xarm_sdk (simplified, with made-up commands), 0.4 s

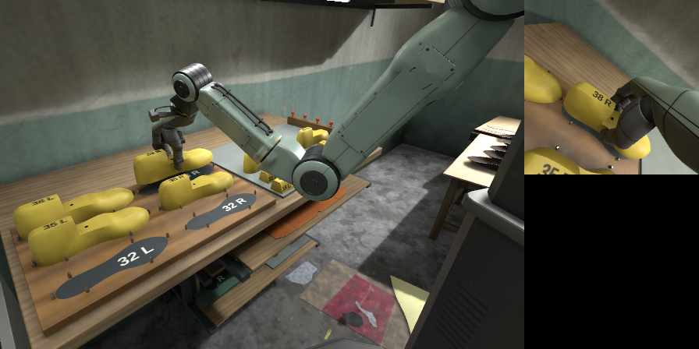R 503 466 87, -1 -1 -100, 89 45 -1, 42, tips 20 25 148, 31 85 150, 8 87 150, -13 51 67. Base. Camera -256 448 444, 83 -28 -48, -31 -95 2
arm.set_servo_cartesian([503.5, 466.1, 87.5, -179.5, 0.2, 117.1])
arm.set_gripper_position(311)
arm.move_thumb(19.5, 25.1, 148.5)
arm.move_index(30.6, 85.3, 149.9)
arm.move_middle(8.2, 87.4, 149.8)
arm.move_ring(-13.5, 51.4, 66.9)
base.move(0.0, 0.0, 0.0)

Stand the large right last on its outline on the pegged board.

arm.set_servo_cartesian([503.9, 464.4, 73.7, -179.8, -0.3, 117.0])
arm.set_gripper_position(204)
arm.move_thumb(23.2, 62.2, 136.4)
arm.move_index(28.5, 64.9, 144.1)
arm.move_middle(7.3, 68.8, 143.1)
